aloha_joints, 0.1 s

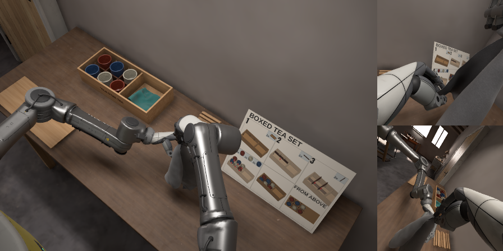R joints 102 70 -83 98 142 -52 -42, 637 -148 363, 3 21 -98, 16 96 21, 0, tips 18 47 133, 26 58 136, 6 57 134, -11 53 131. L joints 69 39 -83 98 15 -17 132, 666 -124 178, -14 -84 -53, -98 19 -5, 15, tips 16 -36 134, 25 -66 135, 6 -68 135, -11 -66 131. Torso joints 698. Base. Camera 224 -554 1300, 41 38 -83, 66 -75 -2
[1.200, 0.672, -1.449, 1.705, 0.263, -0.294, 2.306, 0.14, 0.016, -0.036, 0.134, 0.025, -0.066, 0.135, 0.006, -0.068, 0.135, -0.011, -0.066, 0.131, 1.780, 1.225, -1.450, 1.714, 2.475, -0.906, -0.736, 0.00, 0.018, 0.047, 0.133, 0.026, 0.058, 0.136, 0.006, 0.057, 0.134, -0.011, 0.053, 0.131, 0.698, 0.000, 0.000, 0.000]

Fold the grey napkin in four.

[1.200, 0.672, -1.450, 1.705, 0.263, -0.294, 2.306, 0.09, 0.016, -0.039, 0.133, 0.025, -0.064, 0.135, 0.006, -0.066, 0.135, -0.011, -0.065, 0.131, 1.780, 1.225, -1.450, 1.714, 2.475, -0.906, -0.736, 0.01, 0.019, 0.057, 0.129, 0.024, 0.049, 0.132, 0.006, 0.055, 0.133, -0.011, 0.053, 0.131, 0.698, 0.000, 0.000, 0.000]
